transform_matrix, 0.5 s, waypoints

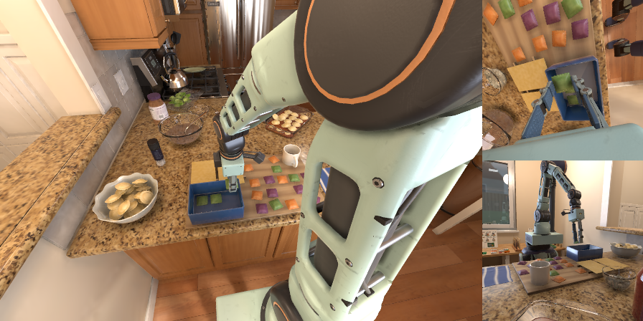R 427 87 1051, 23 0 -97, -97 0 -23, 42. Base. Camera 1 122 1554, 72 -12 -68, -16 -99 0
matrix: -0.004 -0.973 0.230 0.427 -1.000 0.004 -0.001 0.087 0.000 -0.230 -0.973 1.051; gripper: 0.042
base: 0.000 0.000 0.000

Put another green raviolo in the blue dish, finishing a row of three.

matrix: -0.002 -0.973 0.233 0.421 -1.000 0.003 0.001 0.094 -0.001 -0.233 -0.973 1.037; gripper: 0.041
